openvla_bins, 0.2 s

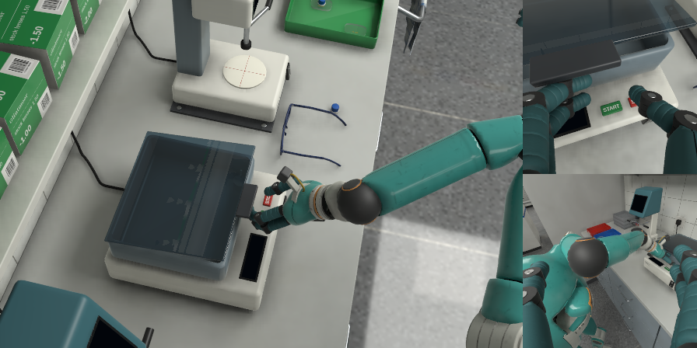R 481 -219 1046, -63 73 -26, -76 -52 39, 126, tips 0 -75 146, 12 74 147, -12 74 147. L 3 53 1246, -66 4 75, 52 -70 49, 39, tips 0 29 146, 12 -26 146, -12 -28 146. Camera 1229, 5 -54 -84

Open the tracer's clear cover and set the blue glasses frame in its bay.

128 128 128 128 128 128 255 128 128 128 128 128 128 128 128 128 124 113 105 132 125 130 82 128 128 128 128 128 128 128 128 128
